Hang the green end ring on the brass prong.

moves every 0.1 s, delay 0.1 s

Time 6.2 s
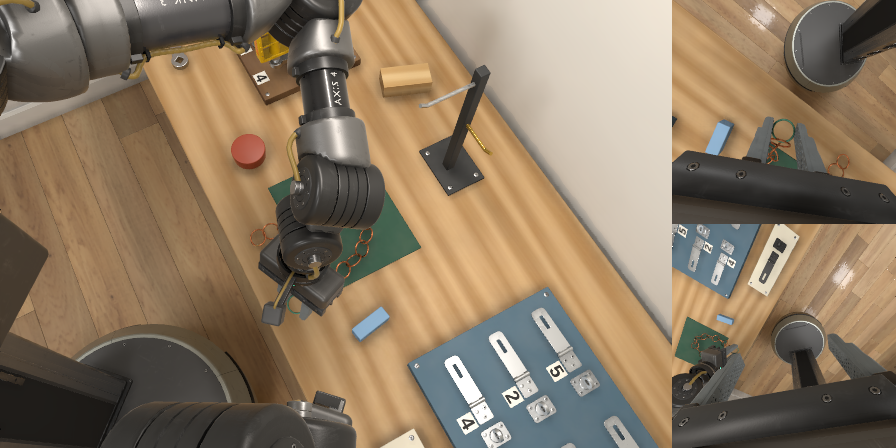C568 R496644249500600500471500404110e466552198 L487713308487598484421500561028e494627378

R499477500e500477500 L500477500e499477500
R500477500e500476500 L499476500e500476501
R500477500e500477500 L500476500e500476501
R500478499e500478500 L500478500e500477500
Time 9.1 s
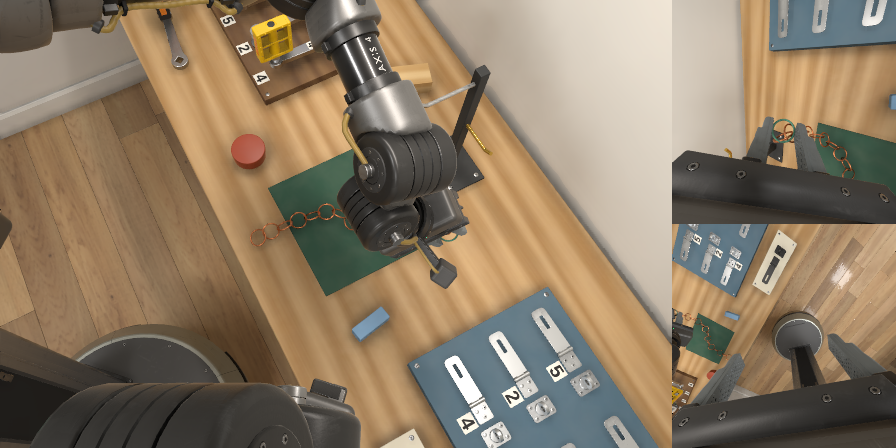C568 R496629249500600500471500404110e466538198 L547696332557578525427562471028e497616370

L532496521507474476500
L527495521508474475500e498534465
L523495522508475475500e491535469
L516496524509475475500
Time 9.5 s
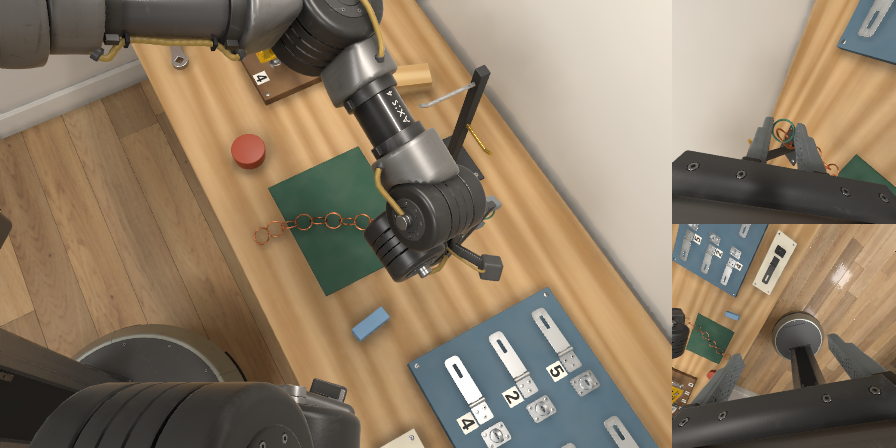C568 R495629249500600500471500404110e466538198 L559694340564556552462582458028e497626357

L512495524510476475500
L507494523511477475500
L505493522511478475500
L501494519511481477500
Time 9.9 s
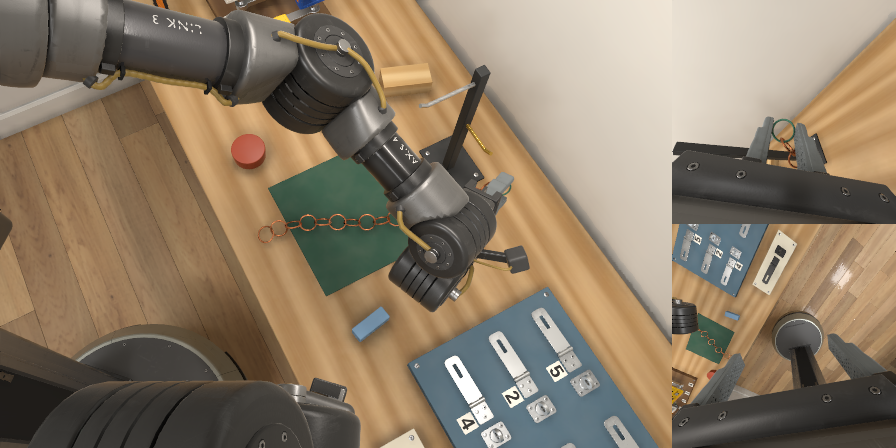C568 R495629249500600500471500404110e466538198 L564692350557528577504593463028e496633345

L499495514510485481500
L498497510508490486500
L498497507506493490500e499504474
Le499502483
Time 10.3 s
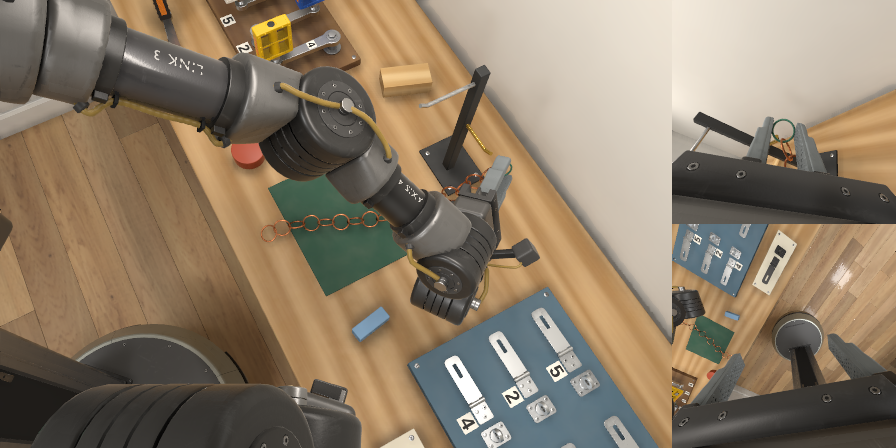C568 R496629249500600500471500404110e466538198 L564691355546506589531592478028e496635333

L499499500501498498500
hold
hold
hold
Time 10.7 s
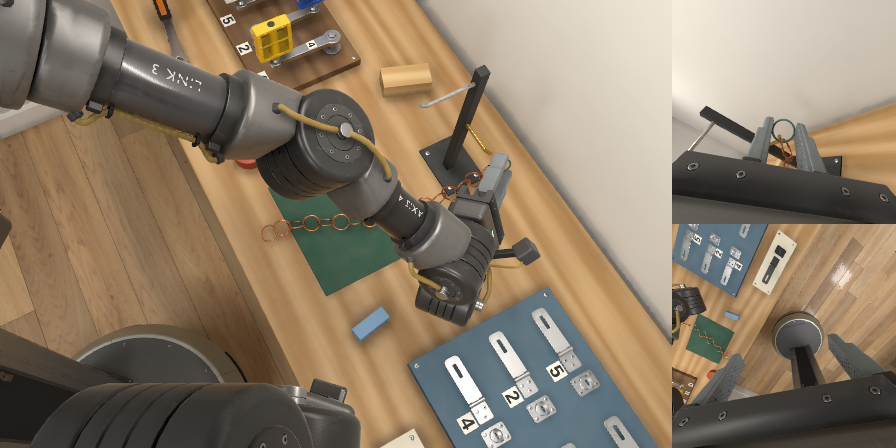C568 R495629249500600500471500404110e466538198 L563691356543503590535592480028e496636331

hold
hold
hold
hold
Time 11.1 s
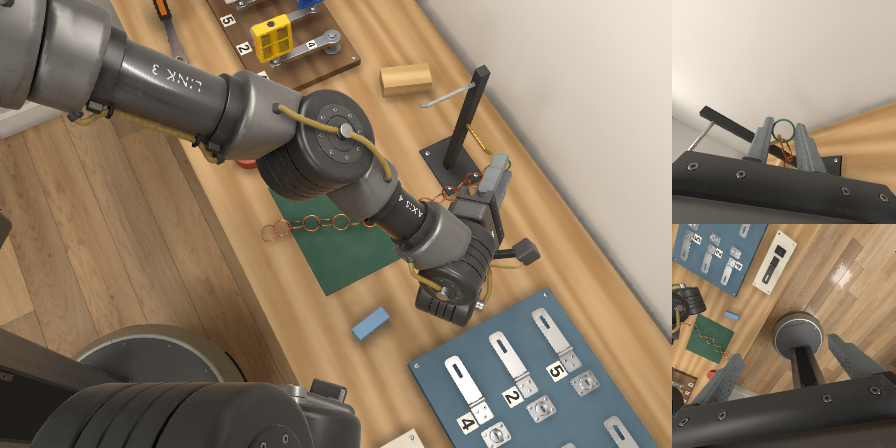C568 R495629249500600500471500404110e466538198 L563691356543503590535592480028e496636331

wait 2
L498500504
L496502509
L494503513
L493504513
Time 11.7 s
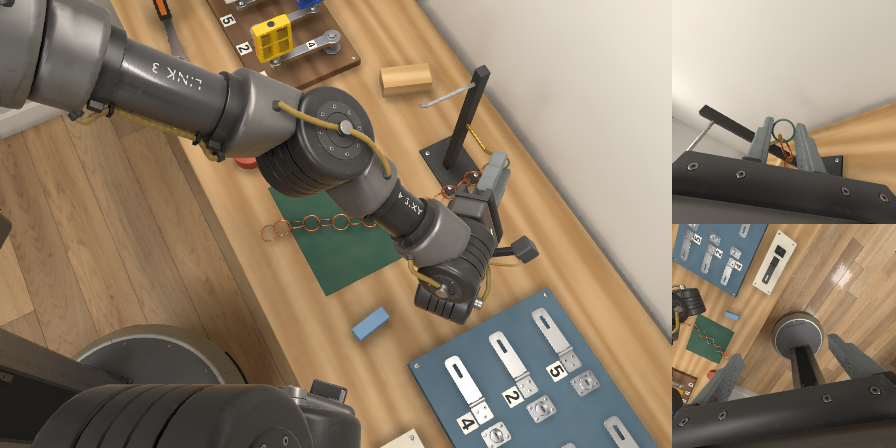C568 R496629249500600500471500404110e466538198 L563691358543503590535592480028e496636333

L493504513
L493505512
L493504513
L493504513
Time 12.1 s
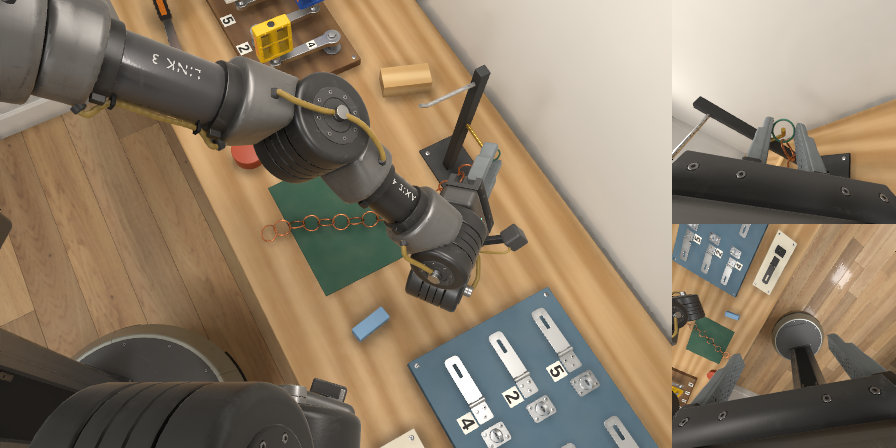C568 R495629249500600500471500404110e466538198 L560693362543503590535592480028e495637338

L494504513
L494504512
L495504509
L496505506
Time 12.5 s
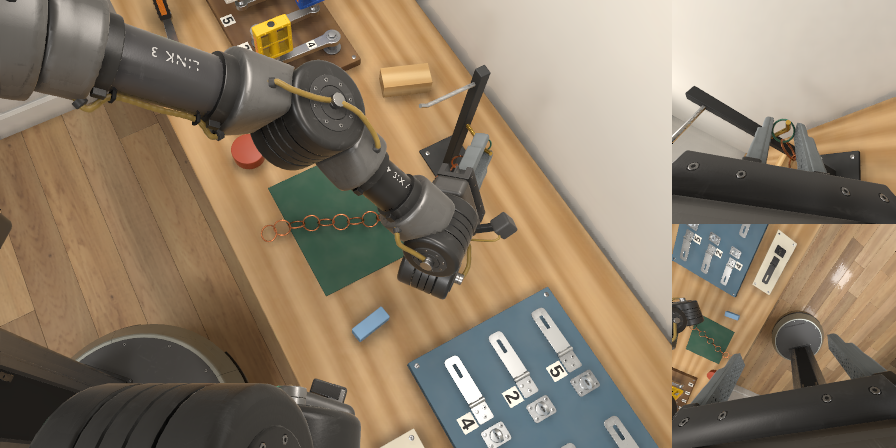C568 R495629249500600500471500404110e466538198 L558694367543503590535592480028e493638342

hold
hold
hold
hold
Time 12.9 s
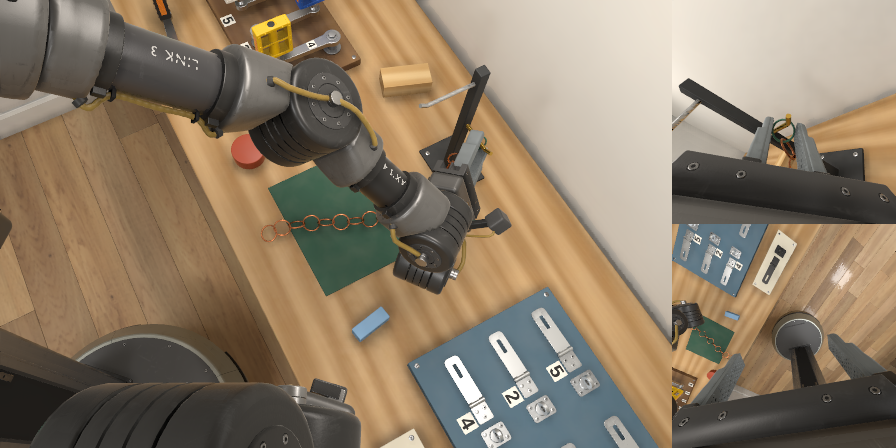C568 R496629249500600500471500404110e466538198 L557696368543503590535592480028e493638342

hold
hold
hold
hold
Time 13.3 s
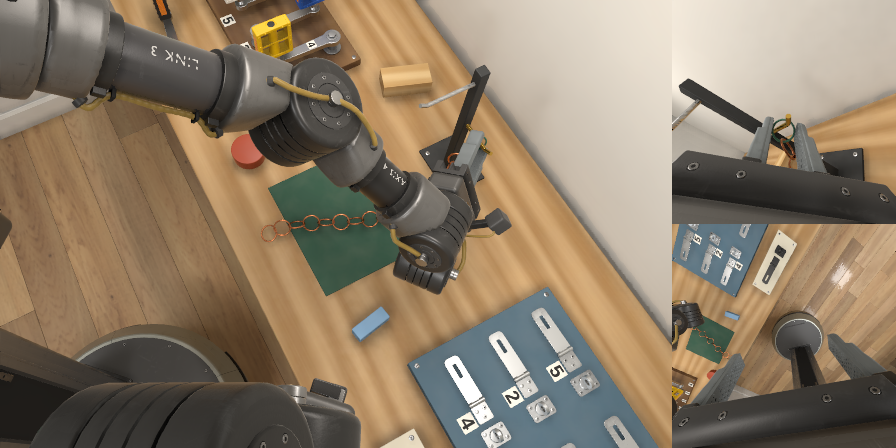C568 R496629249500600500471500404110e466538198 L557696368543503590535592480028e493638342

hold
L500500500500500500530
hold
hold
hold
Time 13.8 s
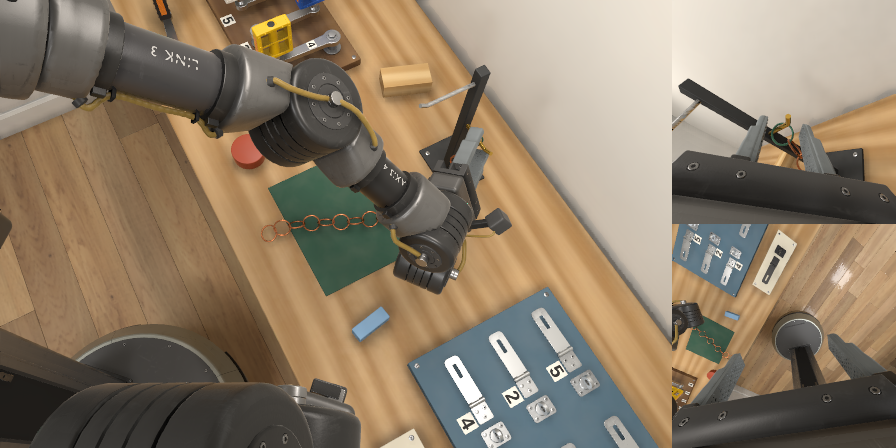C568 R495629249500600500471500404110e466538198 L557696368543503590535592480057e493638342

hold
hold
hold
hold
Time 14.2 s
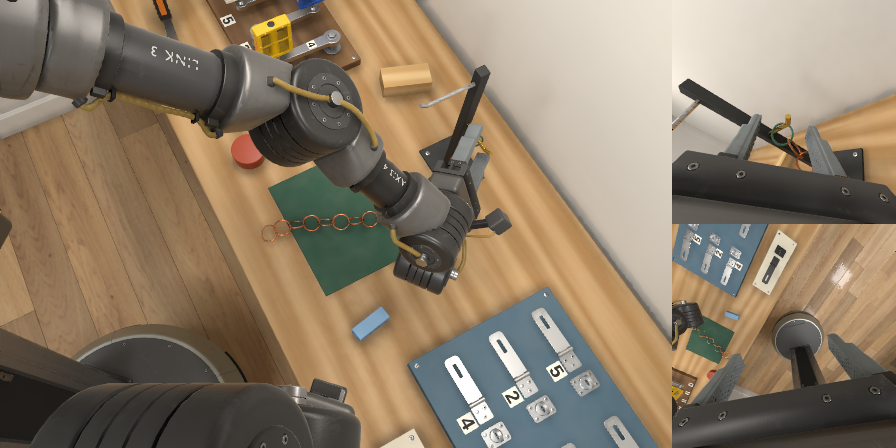C568 R495629249500600500471500404110e466538198 L557696368543503590535592480058e493638342

L499499492
L499498483
L499497469
L498494460
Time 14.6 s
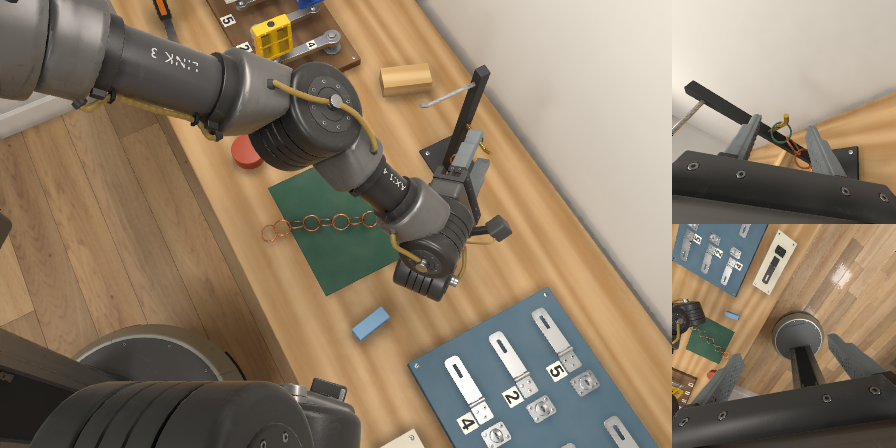C568 R495629249500600500471500404110e466538198 L557695363543503590535592480058e493638340

L495490453
L493486453
L493487463e497505484
L496488474501500499500e501500465
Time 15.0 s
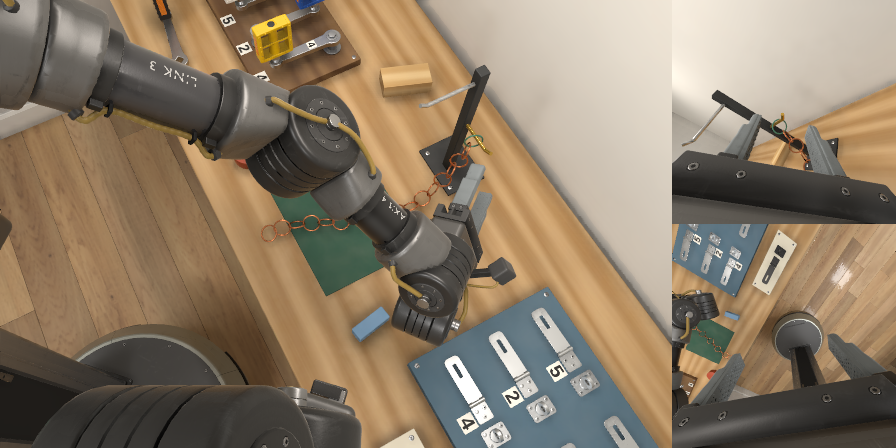C568 R495629249500600500471500404110e466538198 L555691346544504590534592480058e492640333

L496492484500500499500e504494450
L497495490e504493459
Le501495480
L498499500
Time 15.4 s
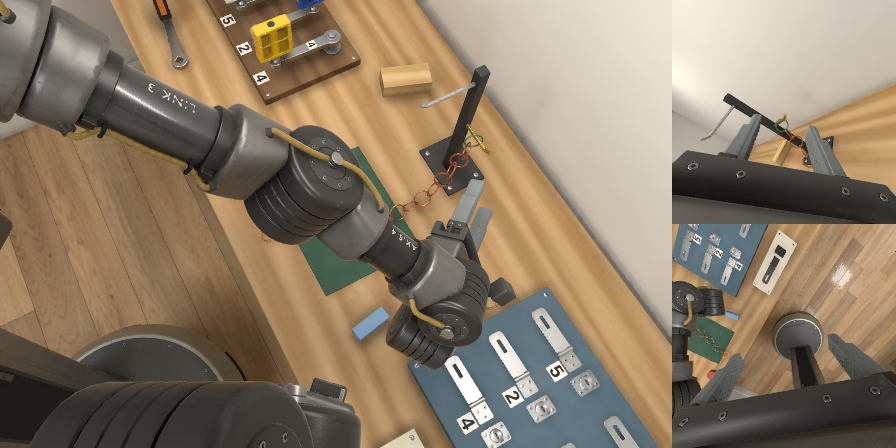C568 R496629249500600500471500404110e466538198 L554689342544503590535591480058e493639320

hold
hold
hold
hold
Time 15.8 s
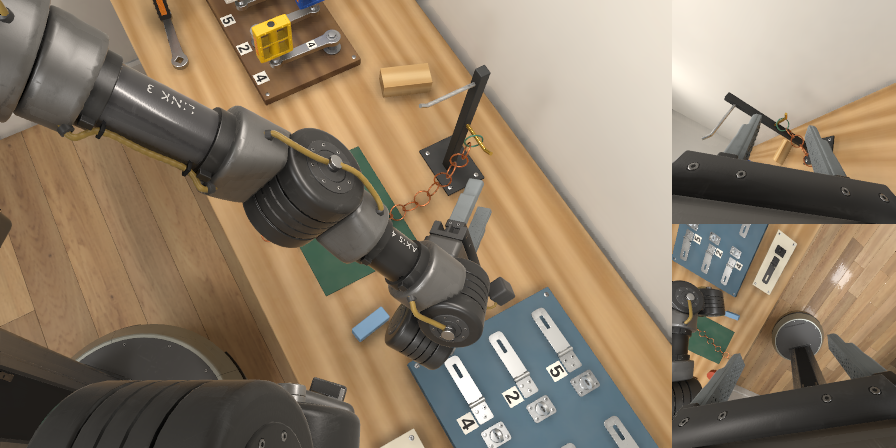C568 R495629250500600500471500404110e466538198 L553689342544503590535591480058e493639320

hold
hold
hold
L500500500
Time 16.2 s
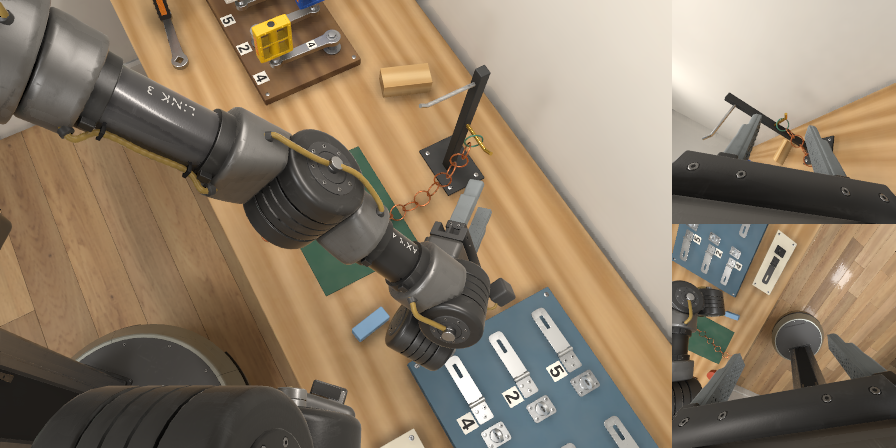C568 R495629249500600500471500404110e466538198 L553689342544503590535591480058e493639320

hold
hold
hold
hold
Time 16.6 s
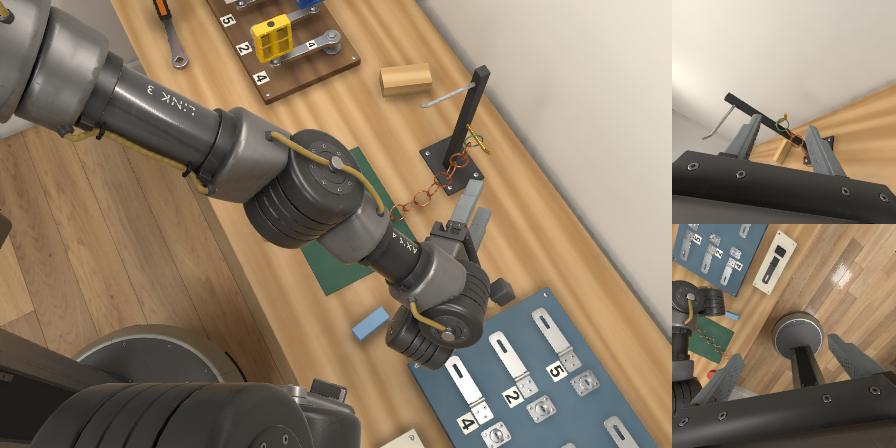C568 R496629249500600500471500404110e466538198 L554689342544503590535591480058e493638320

hold
hold
hold
hold
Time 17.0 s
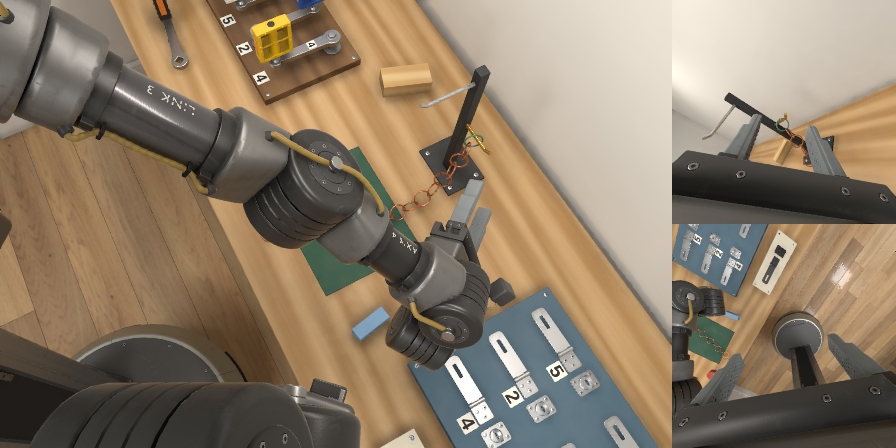C568 R495629249500600500471500404110e466538198 L554689342544503590535591480058e493638320

hold
hold
hold
hold
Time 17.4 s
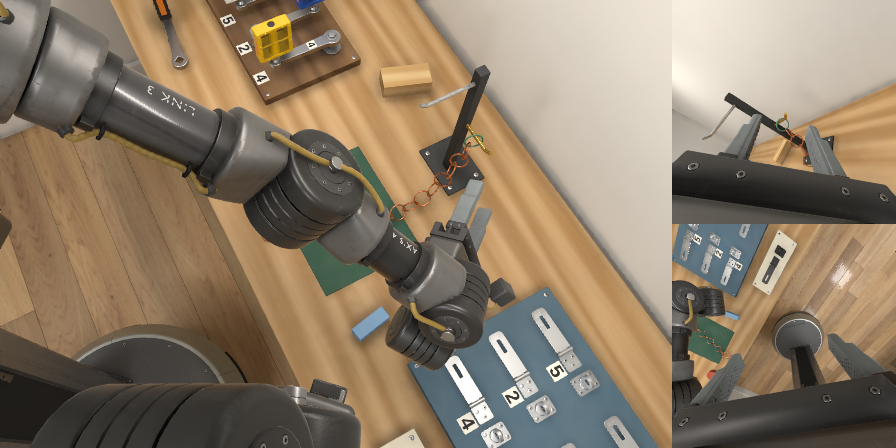C568 R495629249500600500471500404110e466538198 L554689342544503590535591480058e493638320

done
